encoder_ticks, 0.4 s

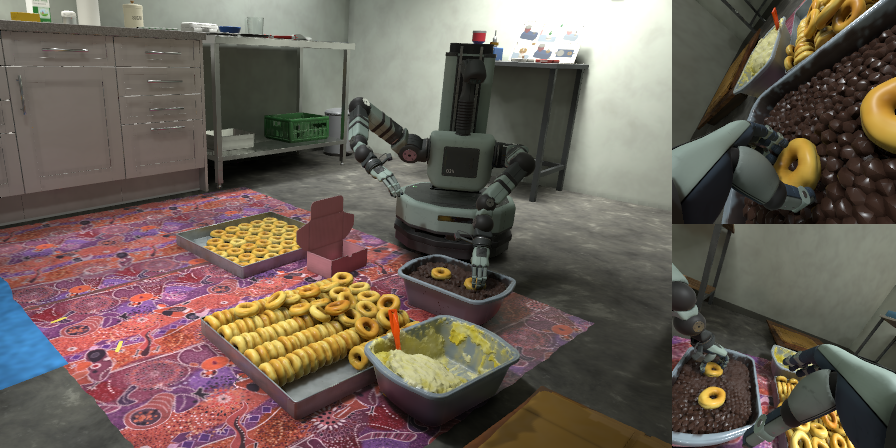R joints 154 47 2 107 -17 -20 -39, 527 -226 364, 8 52 -85, 88 36 31, 81, tips 13 -10 103, 18 87 105, 3 90 105, -11 90 102. L joints 98 3 42 66 36 10 -19, 640 72 110, 0 0 -100, -100 -1 0, 57, tips 13 -5 104, 17 -74 105, 3 -75 105, -10 -69 102. Torso joints 17. Base. Camera 2334 -89 834, -93 -18 -31, -20 98 4
3799,2584,2074,3269,1859,1825,1599,81,13,-10,103,18,87,105,3,90,105,-11,90,102,3166,2083,2529,2799,2452,2161,1836,57,13,-5,104,17,-74,105,3,-75,105,-10,-69,102,17,0,0,2048

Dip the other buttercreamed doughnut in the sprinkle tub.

3799,2584,2074,3269,1858,1826,1599,81,13,-10,104,18,88,105,3,90,105,-10,90,102,3153,2053,2555,2779,2541,2183,1939,60,13,-2,105,17,-78,106,3,-78,105,-10,-76,102,17,0,0,2048
